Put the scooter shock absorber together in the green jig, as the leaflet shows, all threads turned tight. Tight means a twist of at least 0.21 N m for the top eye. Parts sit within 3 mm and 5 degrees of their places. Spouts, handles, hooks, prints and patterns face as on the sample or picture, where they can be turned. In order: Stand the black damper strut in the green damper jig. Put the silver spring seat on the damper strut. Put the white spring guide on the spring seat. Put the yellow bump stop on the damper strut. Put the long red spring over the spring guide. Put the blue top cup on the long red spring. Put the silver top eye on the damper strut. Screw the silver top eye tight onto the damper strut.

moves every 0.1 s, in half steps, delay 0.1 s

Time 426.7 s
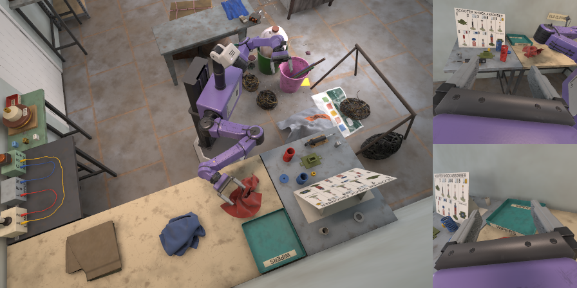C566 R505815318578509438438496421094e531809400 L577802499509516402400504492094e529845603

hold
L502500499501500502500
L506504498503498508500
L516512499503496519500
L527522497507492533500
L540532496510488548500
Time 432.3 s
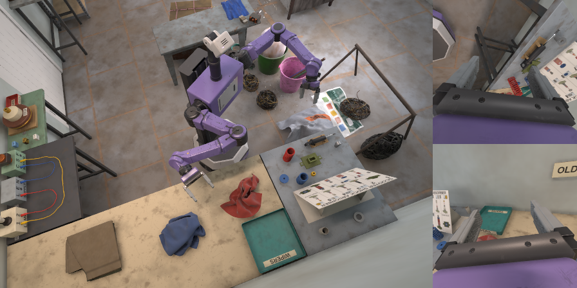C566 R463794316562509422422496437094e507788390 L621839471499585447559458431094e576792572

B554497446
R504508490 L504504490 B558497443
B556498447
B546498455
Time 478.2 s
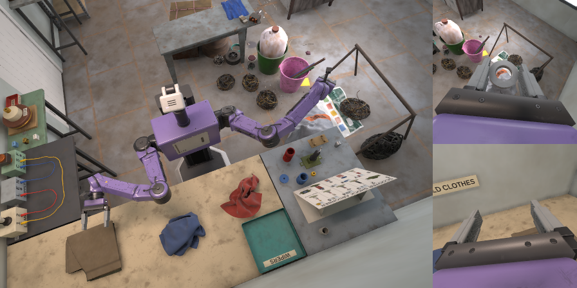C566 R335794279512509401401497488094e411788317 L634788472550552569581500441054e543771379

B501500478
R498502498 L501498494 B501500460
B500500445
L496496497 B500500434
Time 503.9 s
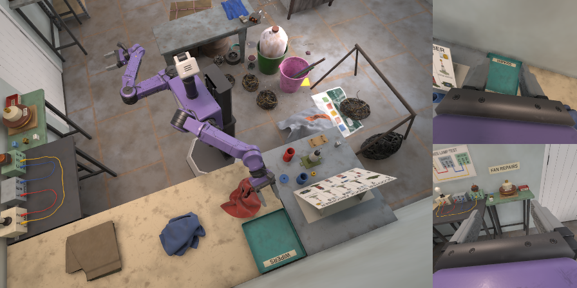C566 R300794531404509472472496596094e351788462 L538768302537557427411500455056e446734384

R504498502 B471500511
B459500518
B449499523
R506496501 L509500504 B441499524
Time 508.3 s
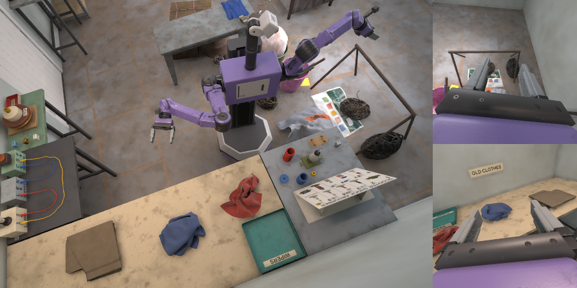C566 R404794387493509401400496507094e486788412 L702768531581558510512500401056e592734473

R500500500
hold
hold
hold
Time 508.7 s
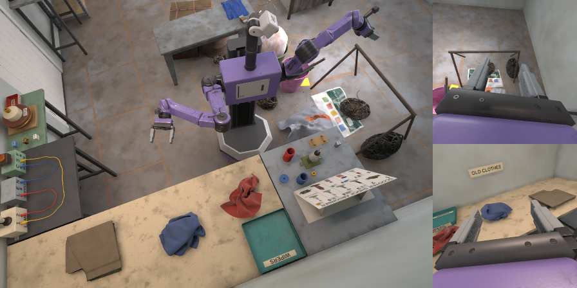C566 R404794387493509401400496507094e486788411 L702768531581557510512500401056e592734472

B500500500
E489501
E465504
E431507
E396511
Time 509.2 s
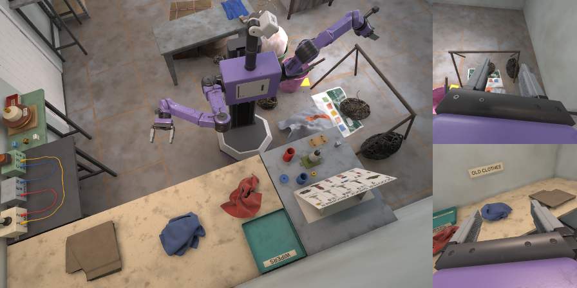C566 R404794387493509401400496507094e486788411 L702768531581557510512500401056e592734472

E370513
E357514
E358514
E375512
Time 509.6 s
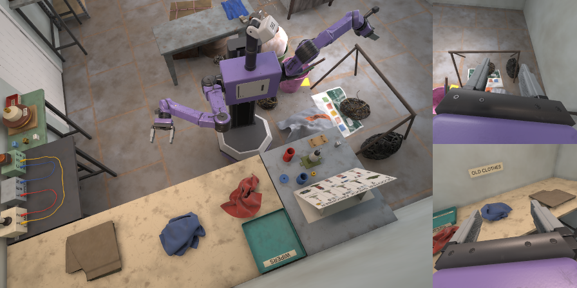C566 R404794387493509401400496507094e486788411 L702768531581557510512500401056e592734472

E404510
E442506
hold
hold
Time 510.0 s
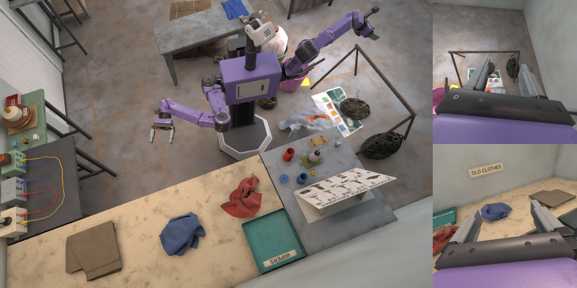C566 R404794387493509401400496507094e486788411 L702768531581557510512500401056e592734472

hold
hold
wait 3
L504502495
L513504482496504499500
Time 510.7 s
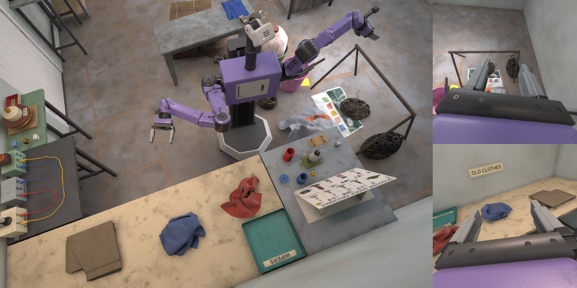C566 R404794387493509401400496507094e486788411 L702768531581557510512500401056e592734472

L526510460494508498500
L540518438490512497500e517502497
L552526414484516498500e524506490
L562534390478520496500e531506491
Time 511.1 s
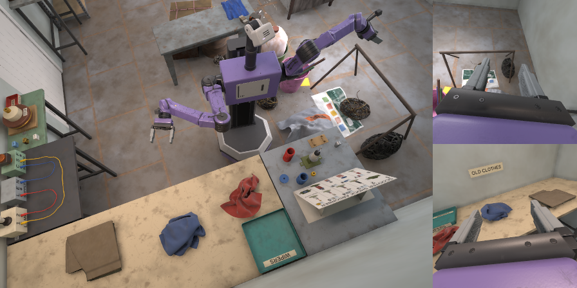C566 R403794387493509401400496507094e486788411 L706770523582557504507496400056e593734472

L570542365472522497500e535508493
L571552344467526498500e537508493
L567560322458528500500e542512493
L562568301453528500500
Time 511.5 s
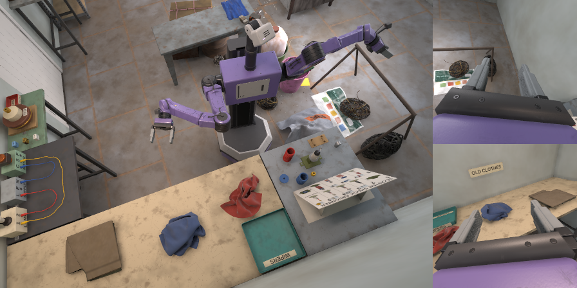C566 R404794387493509401400496507094e486788411 L718778499582555483494479402056e599735470

L552572284444528502500
L536574272437526506500
L519574265429524510500
L502570265422520515500e557524492
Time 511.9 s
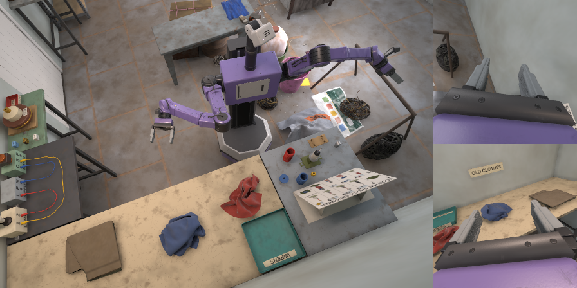C566 R404794387493509401400496507094e486788412 L727791462575546453480447417056e608738469

L487564269416516521500e558526495
L474556279410508526500e558528498
L464546294407500534500e557532497
L457538314405492540500e555534495
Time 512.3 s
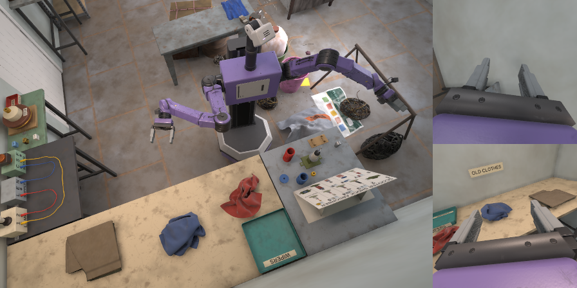C566 R404794387493509401400496507094e486788411 L725802421566524429484412456056e617743467

L452530334403486549500e554534497
L450526358406480555500e552536500
L449526379409474565500e549536503
L451528400414468571500e546536504
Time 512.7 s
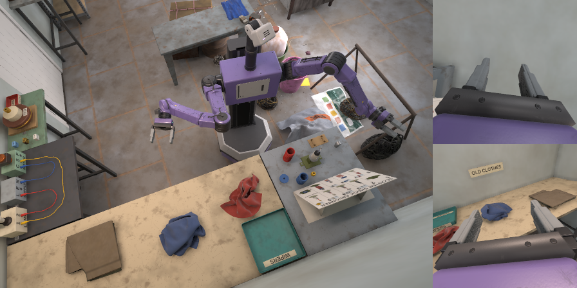C566 R404794387493509401400496507094e486788411 L717808393570502428514402512056e627749466

L450530419419464578500e543534506
L449532434426462582500e541534508
L445532446432462584500e539532511
L445532453438462586500e536530511
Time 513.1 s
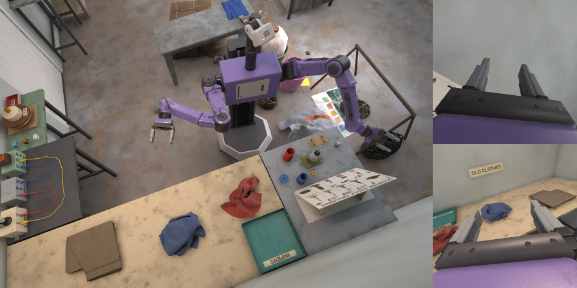C566 R404794387493509401400496507094e486788411 L709813378583506444546435561056e634755467

L440530459444464588500e533528512
L436526462451468588500e531526515
L431520465455474586500e528524515
L429512466460478582500e526524516
